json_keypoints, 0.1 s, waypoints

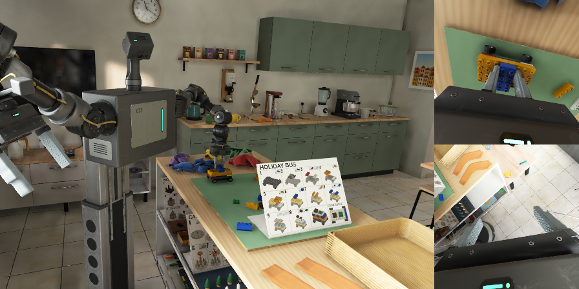R 456 -672 490, 49 27 -83, 40 -91 -6, 110. L 149 593 92, 0 0 -100, 65 76 0, 30. Base. Camera 975 -1013 702, -45 85 -26, 88 48 5
{"right": {"points": [397.5, -704.3, 589.8, 429.5, -612.7, 493.8, 482.1, -731.3, 486.2]}, "left": {"points": [148.9, 593.0, 211.6, 164.9, 612.1, 91.5, 132.2, 573.8, 91.6]}, "base": [0.0, 0.0, 0.000]}

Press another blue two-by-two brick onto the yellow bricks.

{"right": {"points": [398.1, -704.7, 589.2, 430.1, -613.1, 493.2, 482.7, -731.7, 485.5]}, "left": {"points": [149.3, 593.0, 202.9, 155.2, 600.7, 82.8, 142.1, 585.3, 82.9]}, "base": [0.0, 0.0, -0.001]}
